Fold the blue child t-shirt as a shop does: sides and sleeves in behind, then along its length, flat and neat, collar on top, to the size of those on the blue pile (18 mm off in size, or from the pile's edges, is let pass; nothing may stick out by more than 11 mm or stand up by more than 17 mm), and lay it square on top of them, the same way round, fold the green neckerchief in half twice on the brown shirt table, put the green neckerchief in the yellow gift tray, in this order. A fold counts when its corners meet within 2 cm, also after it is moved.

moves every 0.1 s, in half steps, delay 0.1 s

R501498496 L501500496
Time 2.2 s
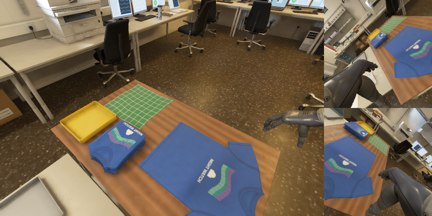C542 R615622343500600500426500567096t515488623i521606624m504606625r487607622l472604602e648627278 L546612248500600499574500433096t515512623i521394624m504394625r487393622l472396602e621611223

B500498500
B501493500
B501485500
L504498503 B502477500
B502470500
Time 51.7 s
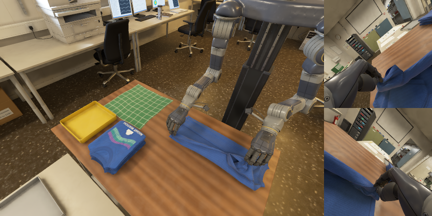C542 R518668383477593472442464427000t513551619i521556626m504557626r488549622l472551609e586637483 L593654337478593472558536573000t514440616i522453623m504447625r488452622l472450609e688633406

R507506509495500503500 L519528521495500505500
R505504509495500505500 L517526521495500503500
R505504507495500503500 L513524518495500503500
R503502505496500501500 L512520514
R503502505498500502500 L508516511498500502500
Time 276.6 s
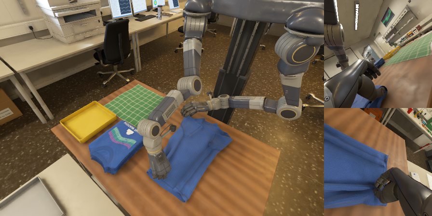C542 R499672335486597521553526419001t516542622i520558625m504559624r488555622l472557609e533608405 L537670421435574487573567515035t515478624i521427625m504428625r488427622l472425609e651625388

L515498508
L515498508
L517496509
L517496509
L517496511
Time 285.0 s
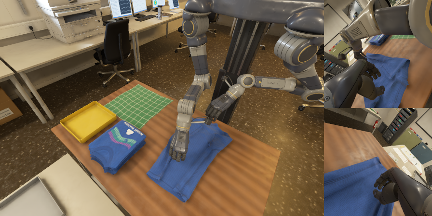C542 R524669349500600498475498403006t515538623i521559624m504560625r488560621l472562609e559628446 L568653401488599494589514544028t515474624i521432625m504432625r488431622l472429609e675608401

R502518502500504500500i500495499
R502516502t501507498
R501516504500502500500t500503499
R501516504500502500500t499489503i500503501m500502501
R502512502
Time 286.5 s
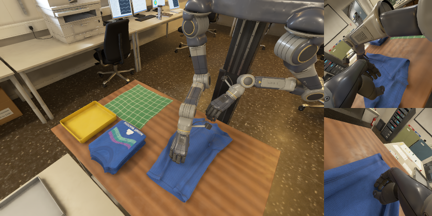C542 R524675349500600498472498404007t515537624i521559625m504559625r488560621l472562609e558628447 L568653401488599494589514544028t515474624i521432625m504432625r488431622l472429609e675608401

Rt500491502
Rm500502501 L500500500
Rt500491502i500503501
Rt500491502
Rt500491502 L496502501500504500500
Rt500490502i500503501m500501501 L494504499500510498500t500501500l501499500
L492506497500516498500
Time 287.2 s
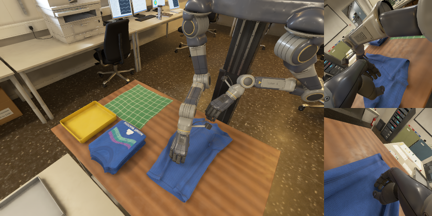C542 R524675349500600498472498404009t515535624i521560625m504560625r488560621l472562609e558628447 L567653401488599494590513541028t515475624i521432625m504432625r488431622l472429609e675609400

L488508496500522498500t500501500i500499500m500499500r500499500
L485512496501528496500
Ri501503501 L483514495501530496500t500501500i500498500m500498500r500499500l500499500
Rt501490502 L481514495501534496500m500499500r500499500
L481516495501536496500t500501500m500499500r500499500l500499500
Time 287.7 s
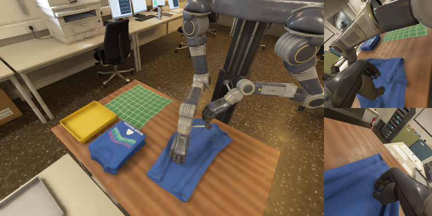C542 R524675349500600498472498404010t515535624i521560626m504559625r488560621l472562609e558628447 L564657399490600498598510516031t515476624i521430625m504430625r488430622l473428609e671613391

L480516497501534496500t500501500
L482516497501532494500t500501500r500499500l500499500
L484516497501530494500
L484516499499528496500
Rt500490502 L484516499499524496500
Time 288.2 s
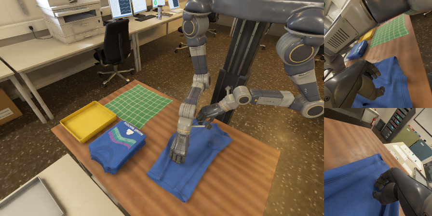C542 R524675349500600498472498404010t515534624i521559626m504559626r488560621l472562609e558628447 L559662398495600501599505486032t515477624i521430625m504430625r488429622l473427609e663618382

L484516501499522496500t500501500i500499500m500499500e470516483
Ri500503500 L484516501499522496500
L484518501499522494500
L486518502499520494500
Ri499501501 L488518502499516496500
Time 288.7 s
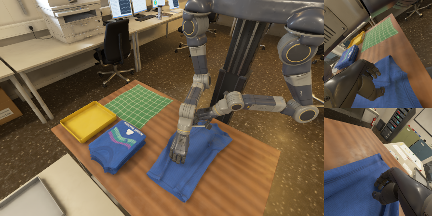C542 R524674349500600498472498404012t515533625i521561625m504560626r488560621l472562609e559628447 L555666398500600500595500468034t515477624i521429625m504429625r488429622l473427609e656622380

Ri499500500m499502500 L491516503498512498500
Ri500499500 L495516503498508500500
Rt500492502 L498516502
L500514502
Rt500493501i500499500m500500501 L500514502
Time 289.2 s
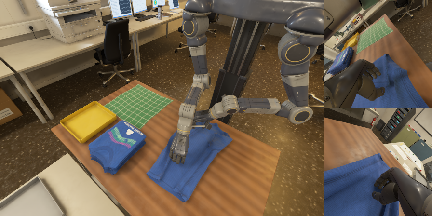C542 R524674349500600498472498404013t515533625i521560626m503561625r488560621l472562609e559628447 L553671398501600499592499460034t515477624i521429625m504429625r488429622l473427609e652624381

Rm501499500 L502514500
L500512502
Rm501499499 L500510502
Rt500494501 L500508502
Rm500499500
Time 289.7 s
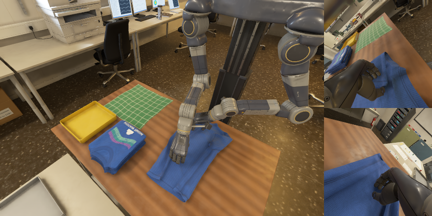C542 R524674349500600498472498404012t515532625i521559626m504560625r488560621l472562609e559628447 L553674398501600499592499460034t515477624i521429625m504429625r488429622l473427609e652624381

Rt500495501 L502502500
Li500500501
hold
Rt500496501
Lt500499500i500501500r500503500l500503500
Rm500501500 L498502502t501493499i500504499m500501500r500506500l500505500
Rt500497501 Lt501488498i500506499m500503500l500505500
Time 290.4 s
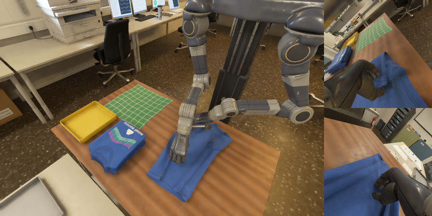C542 R524674349500600498472498404012t515533624i521560626m504559625r488560621l472562609e559628447 L553674398501600500592499460033t515477624i521429626m504429625r488430622l473428609e652624381

L497502504t501486496i500508498m500504499
Ri500500499 L495502503t501489497m500504499r500502500l500503500
Rm499500500 L495502503i500505499r500503500
Rt500497501 Lm500502500l500502500
L497500504t500498500i500503500r500502500l500502500
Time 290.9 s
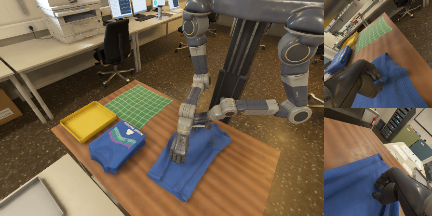C542 R524674349500600498472498404011t515533625i521559625m504560625r488560621l472562609e559628447 L552674398501600499592499460010t516461621i521438624m504434624r488436622l473434609e651624381

Rt500497501i500500501m500499500 L495500503t500498500i500503500m500501500l500502500
L495502503t500497500i500503500m500502500r500502500l500502500
Rm501500500 L495502503i500503500r500502500l500502500
Rt500497501 Lt500497500m500502501r500502500l500502500
L498500502i500502500m500502501r500502500l500503500
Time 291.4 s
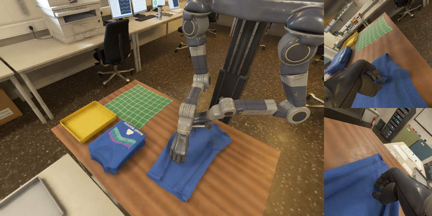C542 R524674349500600498472498404011t515534625i521559626m504560625r488560621l472562609e559628447 L551674399501600499592499460004t516459621i521442624m504438623r488439622l472437609e650625381

L495500503t500496499i500503499m500502500r500503500
Lt500496499m500502500r500503500l500503500
Rt500498500 L495500503i500504499m500502500
L495500503t500496499
Lt500495499r500501500l500501500
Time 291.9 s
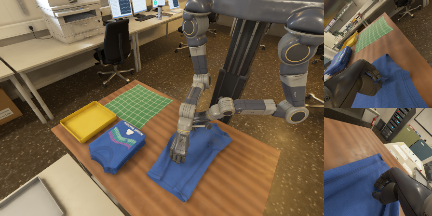C542 R524674349500600498472498404011t515534625i521559626m504560625r488560621l472562609e559628447 L550674399501600499592499460001t516458621i521443624m504441624r488443622l472441609e649625382

Li499504499m500501500r500501500l500501500
Li499505499r500502500l500502500
Lt500494498m500502500
Ri500500499
Lt501493498i500506499r500501500l500501500
Rm499500500 L500502500i500506498r500501500
Lt501492497m500502499l500501500
Ri500500501 Li500507498r500502500l500502500
hold
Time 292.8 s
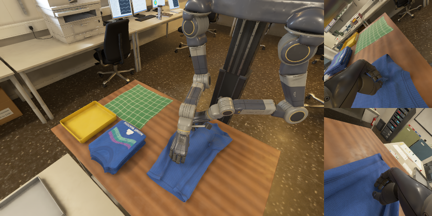C542 R524675349500600498472498404011t515534624i521560625m503560625r488560621l472562609e559628447 L550674399501600499592499460000t516458622i521443625m504443624r488447622l472445610e649625382

Lm500502500
Rt500499500
Rm501499501
L502500500t500491497
Rt500499501 L502498500
L502492500502502502500
Rm500501500 L502486498503502507500m500502500r500501500
L503484496503502507500t501491497i499508497l501501500
